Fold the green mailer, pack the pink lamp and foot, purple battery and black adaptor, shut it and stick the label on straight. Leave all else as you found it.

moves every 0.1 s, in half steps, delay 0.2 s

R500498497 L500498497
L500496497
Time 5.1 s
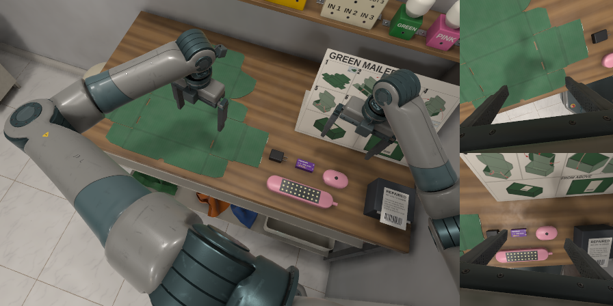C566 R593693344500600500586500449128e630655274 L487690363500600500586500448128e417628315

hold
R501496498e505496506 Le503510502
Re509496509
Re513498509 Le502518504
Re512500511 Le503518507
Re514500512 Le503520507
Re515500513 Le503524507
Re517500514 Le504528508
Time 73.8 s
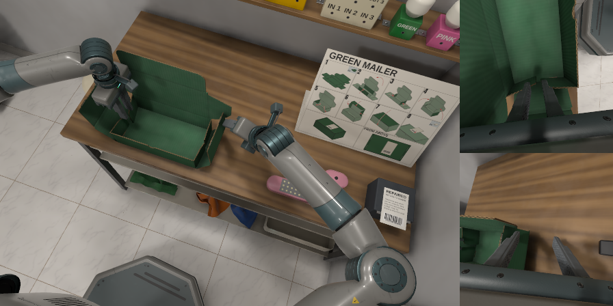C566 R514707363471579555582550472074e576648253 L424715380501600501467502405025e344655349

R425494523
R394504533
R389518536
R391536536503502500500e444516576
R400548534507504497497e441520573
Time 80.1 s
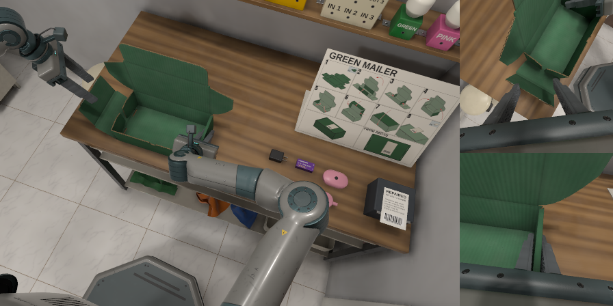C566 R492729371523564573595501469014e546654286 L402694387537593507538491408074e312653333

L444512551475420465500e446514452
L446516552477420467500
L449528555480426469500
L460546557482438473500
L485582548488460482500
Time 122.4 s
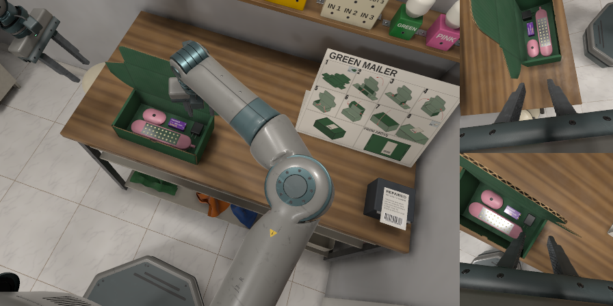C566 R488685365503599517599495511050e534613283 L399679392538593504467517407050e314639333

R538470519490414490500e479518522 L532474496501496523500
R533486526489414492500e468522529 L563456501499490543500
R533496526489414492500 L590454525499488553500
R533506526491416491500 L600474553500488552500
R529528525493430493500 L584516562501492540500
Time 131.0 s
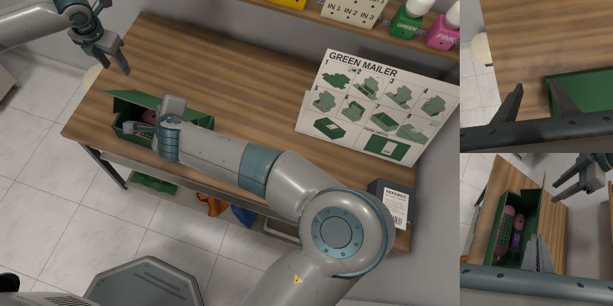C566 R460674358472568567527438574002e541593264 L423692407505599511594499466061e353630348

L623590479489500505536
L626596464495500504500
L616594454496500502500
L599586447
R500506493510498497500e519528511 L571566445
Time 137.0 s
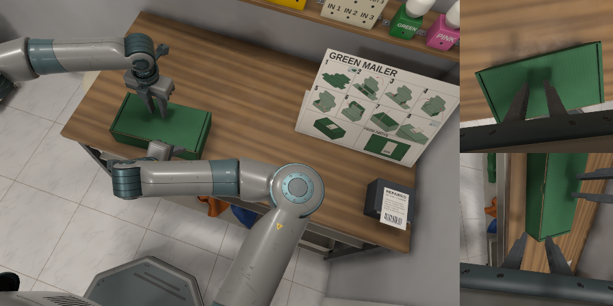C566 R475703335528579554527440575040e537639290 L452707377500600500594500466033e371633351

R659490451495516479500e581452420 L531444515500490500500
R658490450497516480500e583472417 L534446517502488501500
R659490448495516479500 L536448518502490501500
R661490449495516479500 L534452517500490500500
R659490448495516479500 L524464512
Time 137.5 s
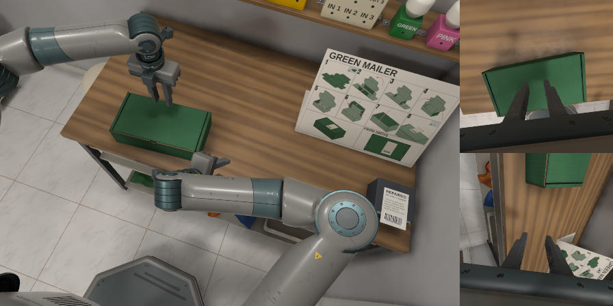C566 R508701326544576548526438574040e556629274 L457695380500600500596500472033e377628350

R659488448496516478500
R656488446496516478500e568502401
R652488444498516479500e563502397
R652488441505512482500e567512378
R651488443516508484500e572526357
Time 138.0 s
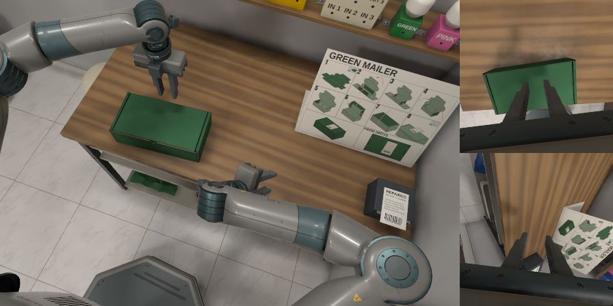C566 R541699316560570540525436573040e572629254 L461690382500600499597500475033e383625349

R653488446528502485500e577554329 L500498497
R656488453535500488500
R657486452538498488500
R652486444541496487500
R643484430541496487500
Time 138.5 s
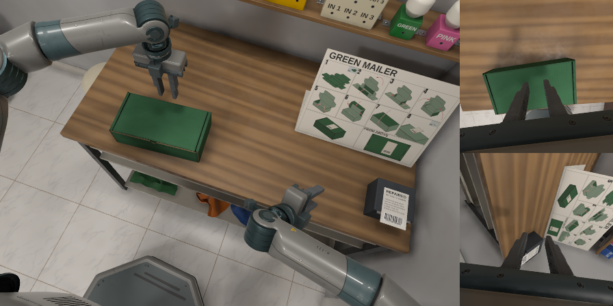C566 R573697306567557547521424562040e587635223 L462690382500600499597500475033e383625349

R630484416541496487500
R620484413539496486500
R611486419536496487500
R599486433532496489500
R584488447526496491500
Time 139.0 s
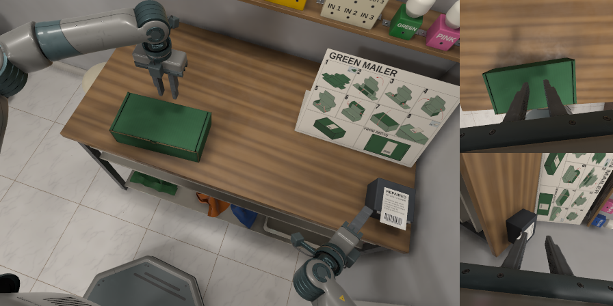C566 R602695291570536562513409538040e590652178 L462690382500600499597500475033e383625349

R556492466518498495500
R527494482510498497500
R506496495
hold
hold
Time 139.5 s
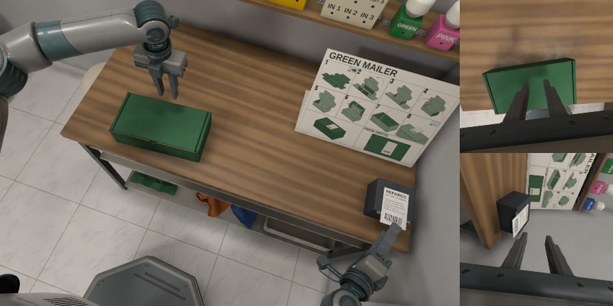C566 R615694283570523567509403525040e583659156 L462690382500600499597500475033e383625349

hold
hold
R497496500 L496498499
R496496502 L494498501
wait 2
R496496499
hold
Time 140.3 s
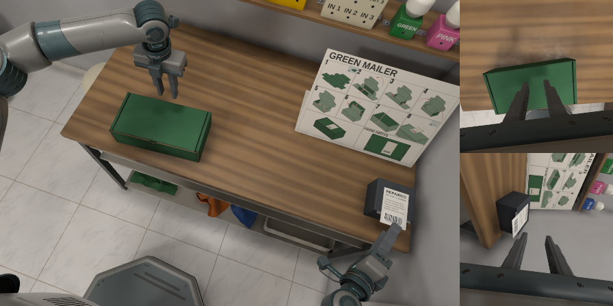C566 R615694283570523568508403525040e583659156 L461690382500600499597500475033e383625349

L497500498
R502502501503498500490
R520528507510484500500
R537560509517468500500
R543574508519460501500
R538574505516460502500
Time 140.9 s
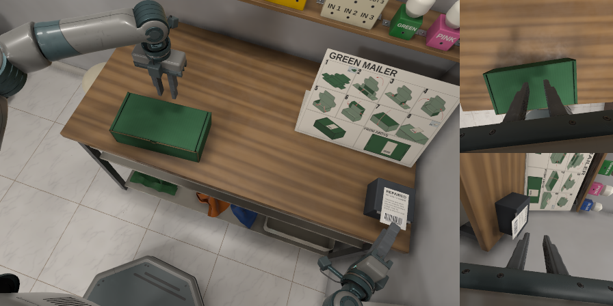C566 R617696284567521571507403522030e583659155 L461690382500600499597500475033e382625349

R533566506514464500500
R533560516513470499500
R531554532514476498500 L497498500
R528540544514484498500
R520526551514490498500e531498588
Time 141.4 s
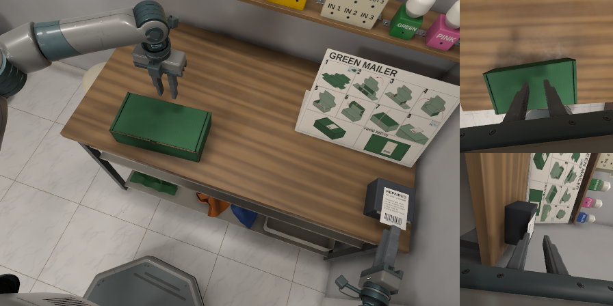C566 R626710287547511587503401511030e582661153 L461690382500600499597500475033e382625349

R511512540511496498500e521502567
R504504522507500497470e511506540
hold
hold
hold
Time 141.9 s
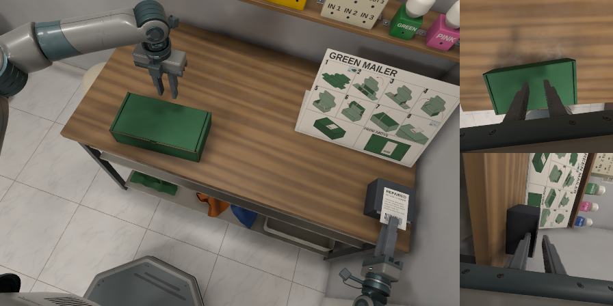C566 R629715294543503590501400503000e587661167 L461690382500600499597500475033e382625349

hold
hold
R495480494497500500500
R493460490496500502500
R484428498490500503500
R466412513488502504500
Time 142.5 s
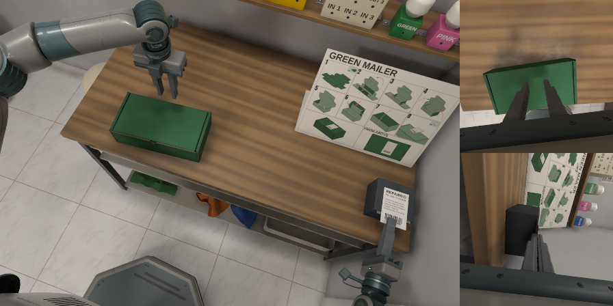C566 R629714294543503590501400503000e587660165 L461690382500600499597500475033e382625349

R430418544488500504500
R392442566490498503500
R367466580493498503500
R357482585493498503500
R355488584493500503500
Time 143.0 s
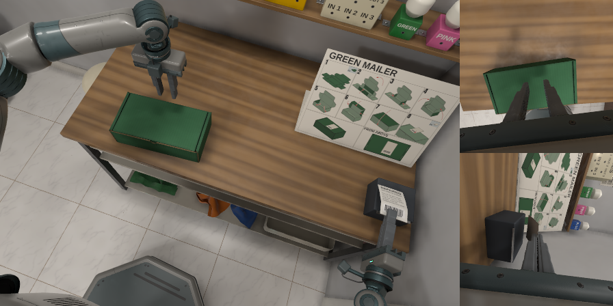C566 R620700299543510590503401510000e585659161 L461690382500600499597500475033e382625349

R353490583494500501500
R353492583494500501500
R353492583494500501500e520492656
R353490583494500501500e510490669
R353490583494500501500e501486679
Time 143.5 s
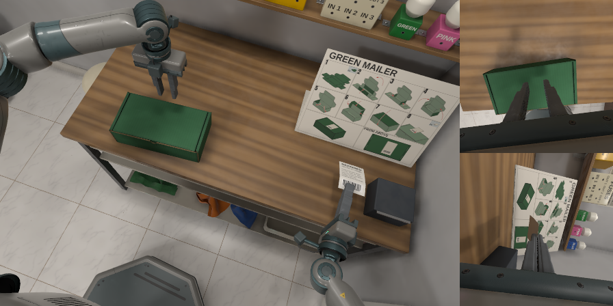C566 R591698316542515589505401514000e591658181 L461690382500600499597500475033e382625349

R353490580496500502500e488490683
R351492579496500502500e474494690
R349494572e460502688
R345496567497498500500e446506684
R341498559500498500500e432518680
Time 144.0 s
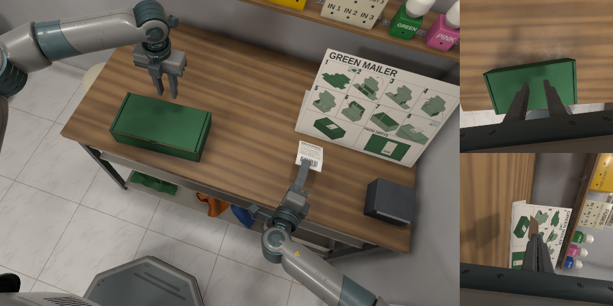C566 R562697333542519589506402518000e590656217 L461690382500600499597500475033e382625349

R338498552503496500500e422524670
R336502545504496498500e408532665
R336502541506496499500e398534655
R336504538506496499500e386536647
R335502535506496499500e377540636
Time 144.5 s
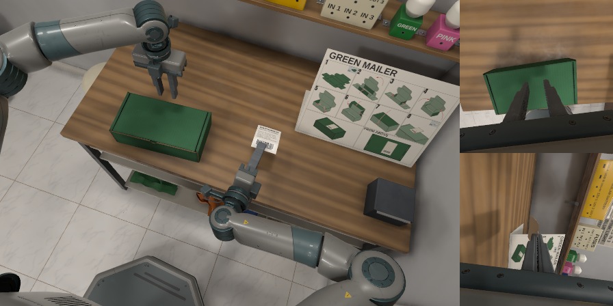C566 R526697346540518590506402518000e572660260 L461690382500600499597500475033e382625349

R335502535507496497500e369538626
R335502535507496497500e363538614
R335502535507496497500e357536602
R335504535506496499500e356534589
R341504535504496498500e358528576
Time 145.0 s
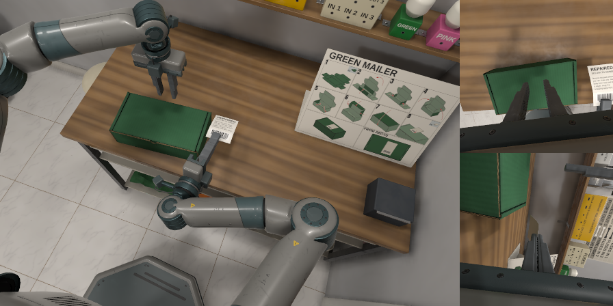C566 R496698353538515591504401514000e551666281 L461690382500600499597500475033e382625349

R349504533504494498500e366522562
R367502529e383516547
R389500522504496501500
R429498514
R465498505
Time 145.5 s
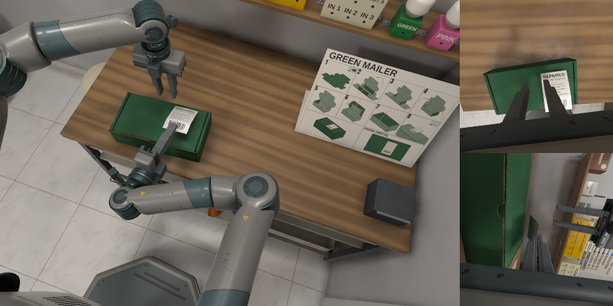C566 R464699361536511593502401511000e522672297 L461690382500600499597500475033e382625349

hold
R500498497500498500500
hold
hold
hold
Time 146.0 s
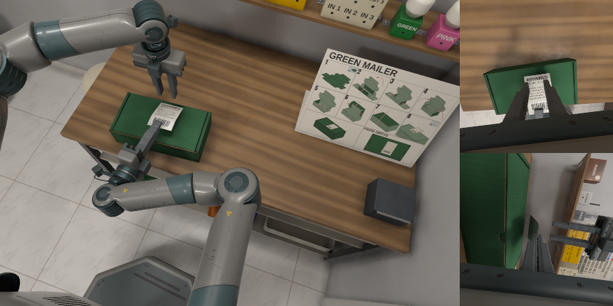C566 R455699363535510593503401510000e513674300 L461690382500600499597500475033e382625349

hold
R503500495 L502498497
L503498495
hold
hold
hold
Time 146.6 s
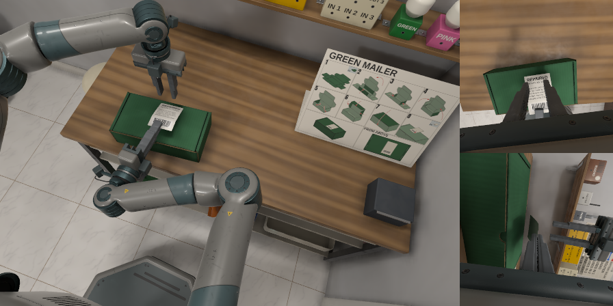C566 R455699362535510593503401510000e514674300 L461690382500600499597500475033e382625349

hold
R500508500 L499518494
R497518500 L499538492
R497528500 L498556489e497526508
R497530498 L499560487
R498530496 L498560486502498501500
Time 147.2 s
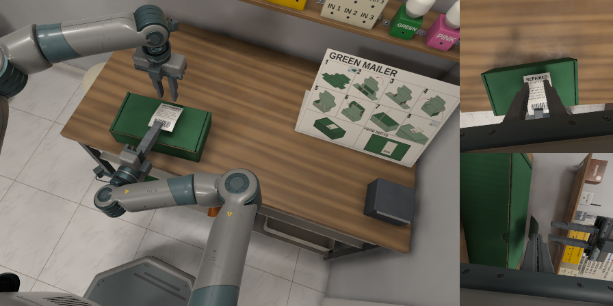C566 R455701363535510593503401510000e514674299 L461694382500600499597500475033e382626350

R500528493 L498560486
R500524493 L499556492
R500518493 L499550494
R501510496 L501542496
L500532497
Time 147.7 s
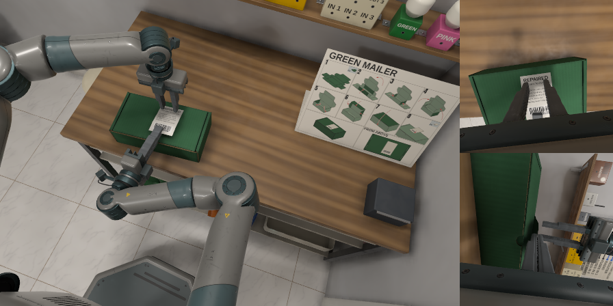C566 R454707362535510593503401510000e512679299 L461706380500600500597500476033e381632351

L501522498
R501498498500500500513 L500516497
R500494497 L501510496
R501492496
R501490496 L501504498
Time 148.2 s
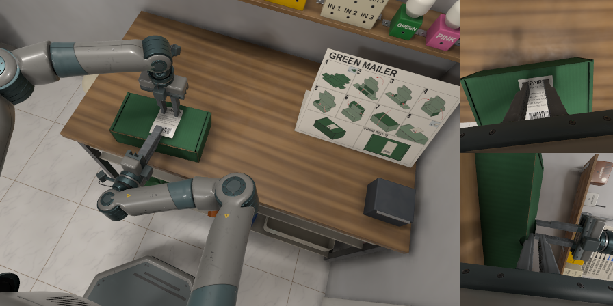C566 R454708362535510593503401510013e512680299 L460712380500600500597500476033e381636352

R500494493500498500500
R497494480495488504500
R492494463488478506500e546478491 L501502498
R488484445480472511500 L501488498
R487474439474472513500 L499474492e498484496
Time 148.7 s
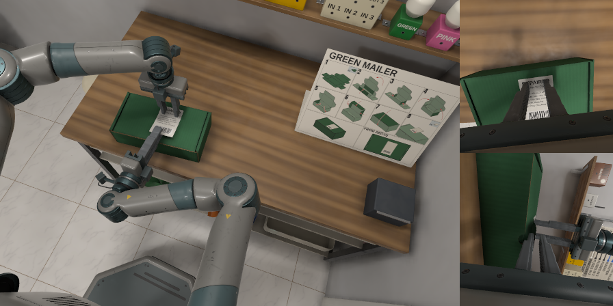C566 R454707360532512594503401512013e513679298 L460712380500600500597500476033e381636352

R486462446468476514500 L492466463e482474495
R490454456466482513500 L484470432e469472495
R492462473474490509500 L483492434
R496478485 L490514459
R499492494493498503500 L496528485
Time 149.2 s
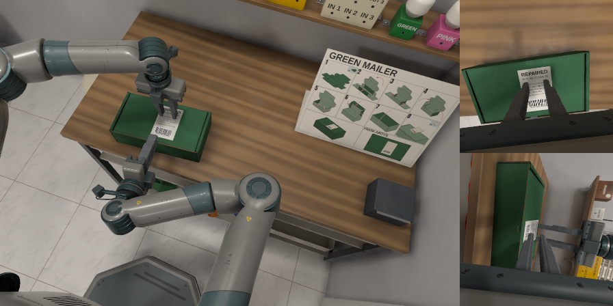C566 R451700349513534593508406534013e526670296 L459708372500600501597500476033e377632351

R501498498 L501530496
L502522497
L501514496
hold
L500506497
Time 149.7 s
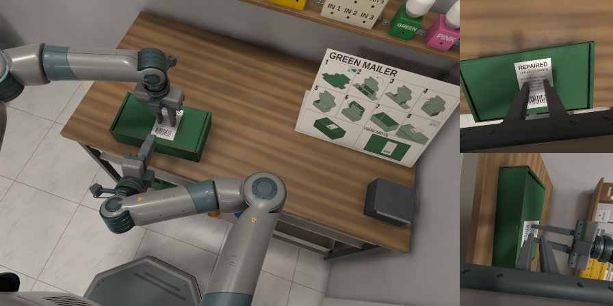C566 R451700349512538592509407537013e527669295 L458713371500600500597500476033e376634352

L500490497
L499472492
L492464460
L484466430e475476494
L484492432e478486497
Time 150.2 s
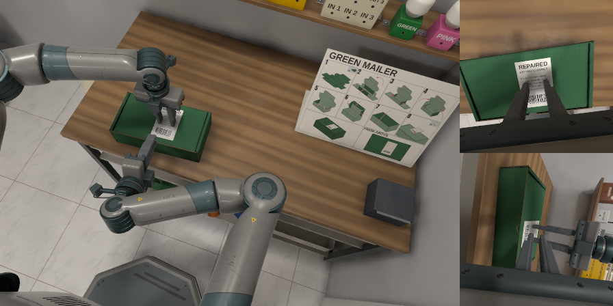C566 R451700349512538592509407537013e527670295 L458711370500600500597500476033e376634352

L488514458
L496526485
L501528496
L501522498
L502516497
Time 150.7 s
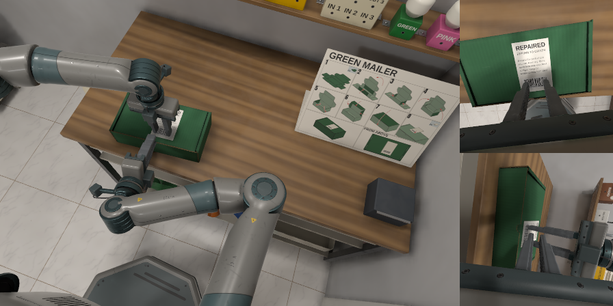C566 R451700349512537592509407537013e527670295 L456711361500600500597500476033e372631351

hold
hold
hold
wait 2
R508484496500500500540 L500464497
R513470492500500500540 L500422500498500499540
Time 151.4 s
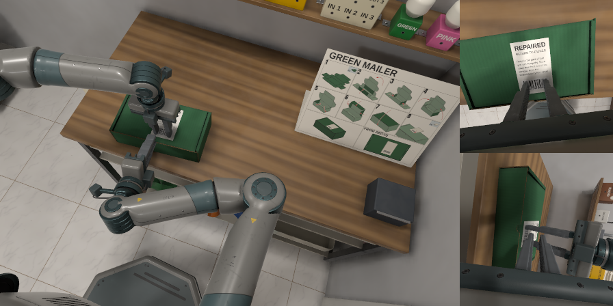C566 R451700349512537592509407537013e527670295 L456713361500600500597500476033e373633351

R518456488500500500540 L503380502500500500540e499442484
R518450485503500500527 L502364504500500500540e504432481
R519450487 L503362507500500500537
R520454489 L504370508
R513468492500500500500 L503408507
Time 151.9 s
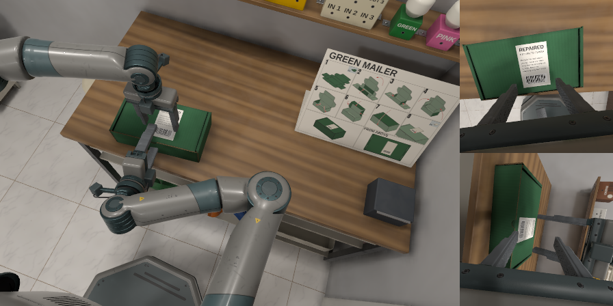C566 R453694348512537592509407537080e529666295 L456698362500600500597500476087e372625349

L502448501
hold
hold
R501498498
hold
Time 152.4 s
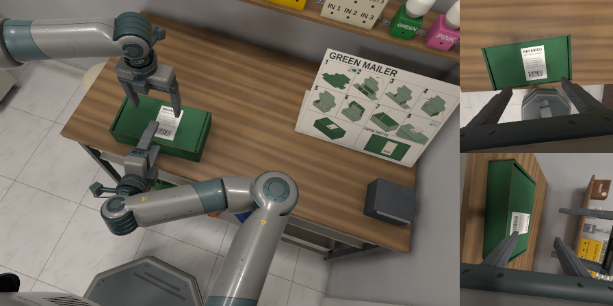C566 R455689347512537592509407536080e531663294 L456681363501600500597499476110e373617347

hold
hold
hold
hold
hold
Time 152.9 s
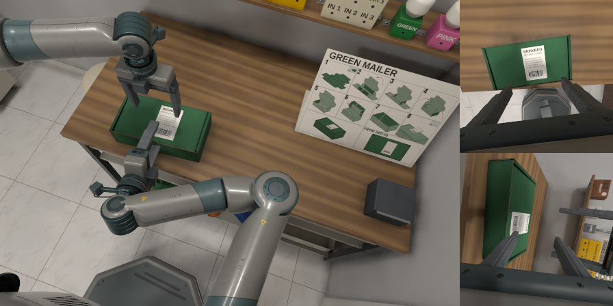C566 R456689347512537592509407536080e531663294 L456681363500600500597499476110e373617347

hold
hold
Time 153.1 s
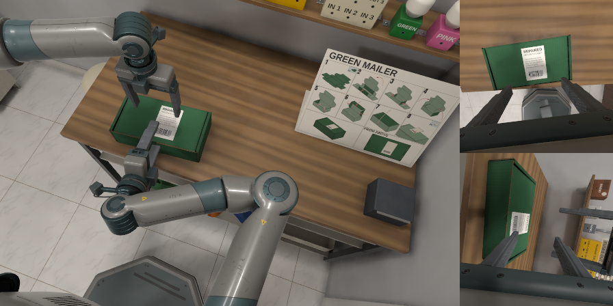C566 R456689347512537592509407536080e531663294 L456681363500600500597500476110e373617347

hold
hold
hold
hold
hold
hold
L501498498
done
